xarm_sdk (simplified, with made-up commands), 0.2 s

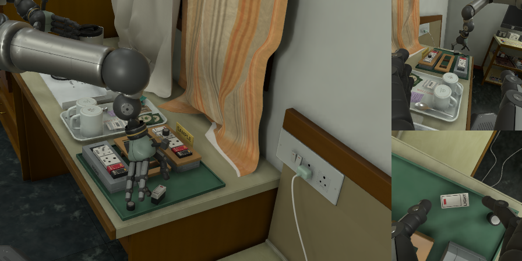R 349 -516 66, 7 -44 -89, -98 -18 2, 74, tips 0 -47 145, 23 102 129, 0 45 146, -23 102 129. L 511 106 284, -19 -98 -7, -98 18 10, 126, tips 0 76 145, 23 -74 147, 0 -74 147, -23 -74 147. Camera -506 -1253 927, 69 50 -52, 62 -78 8
right.set_servo_cartesian([348.7, -516.4, 66.1, 179.0, -26.7, -79.3])
right.set_gripper_position(499)
right.move_thumb(0.0, -47.1, 145.1)
right.move_index(23.0, 102.3, 129.4)
right.move_middle(0.0, 44.7, 146.2)
right.move_ring(-23.0, 102.4, 129.4)
left.set_servo_cartesian([510.7, 106.3, 284.4, 125.3, -83.1, -46.2])
left.set_gripper_position(850)
left.move_thumb(0.0, 75.8, 144.9)
left.move_index(23.0, -74.1, 146.5)
left.move_middle(0.0, -74.1, 146.5)
left.move_ring(-23.0, -74.1, 146.5)

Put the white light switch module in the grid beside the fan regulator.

right.set_servo_cartesian([349.7, -516.9, 63.6, 179.0, -26.7, -79.1])
right.set_gripper_position(493)
right.move_thumb(0.0, -47.2, 144.7)
right.move_index(23.0, 102.5, 129.2)
right.move_middle(0.0, 42.8, 146.7)
right.move_ring(-23.0, 102.9, 129.4)
left.set_servo_cartesian([510.5, 106.2, 284.3, 125.5, -83.1, -46.3])
